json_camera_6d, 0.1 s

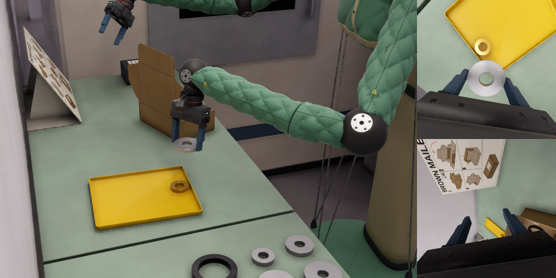R -366 -382 1993, -35 90 -25, 53 41 74, 71. L -64 11 1601, -12 94 33, -82 -28 50, 79. Base. Camera 875, 1 -88 -47
{"right": {"position": [-0.366, -0.382, 1.993], "rotation": [-0.773, -0.130, 0.621, 0.527, 0.413, 0.743], "gripper": 0.071}, "left": {"position": [-0.064, 0.011, 1.601], "rotation": [-0.555, 0.213, -0.804, -0.824, -0.275, 0.496], "gripper": 0.079}, "base": [0.000, 0.000, 0.000]}

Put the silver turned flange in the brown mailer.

{"right": {"position": [-0.366, -0.382, 1.993], "rotation": [-0.773, -0.130, 0.621, 0.527, 0.412, 0.743], "gripper": 0.071}, "left": {"position": [-0.028, -0.011, 1.632], "rotation": [-0.557, 0.218, -0.801, -0.823, -0.273, 0.498], "gripper": 0.070}, "base": [0.000, 0.000, 0.000]}
